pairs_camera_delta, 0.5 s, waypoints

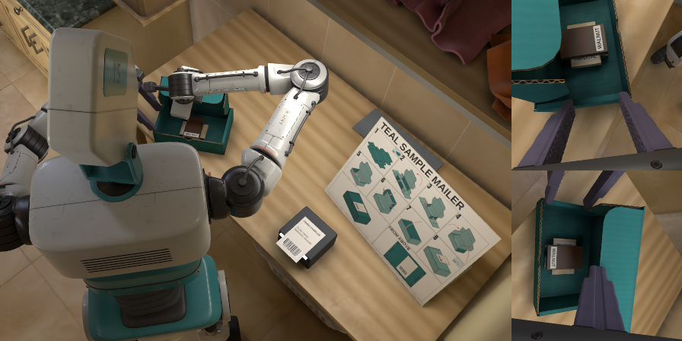R -189 -200 1535, -6 -1 100, 23 -97 1, 0. L -307 -162 1641, 41 52 75, -18 85 -49, 62. Base. Camera 1430, 2 -49 -87

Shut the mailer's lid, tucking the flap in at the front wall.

R: position x=+0 y=+10 z=+15 rotation rx=+3.8 ry=+1.4 rz=+0.5 grip=+1 | L: position x=-1 y=+3 z=+6 rotation rx=+0.0 ry=-0.5 rz=+0.3 grip=+1 | base forward=+0 left=+0 turn_left=+0.0
